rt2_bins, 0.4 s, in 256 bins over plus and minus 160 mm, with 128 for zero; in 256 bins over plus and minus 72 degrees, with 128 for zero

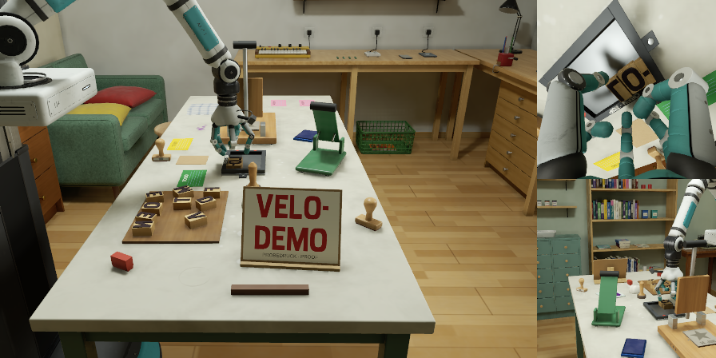R 539 262 58, 0 0 -100, -100 2 0, 49, tips 0 -54 147, 25 -8 109, 13 18 146, -13 18 147, -25 -8 108. Base. Camera 688 -1095 558, -2 91 -40, 100 2 0

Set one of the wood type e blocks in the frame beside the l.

0 112 102 154 128 128 88 175 128 128 128 128 128 128 128 128 128 128 128 128 128 128 128 128 128 128
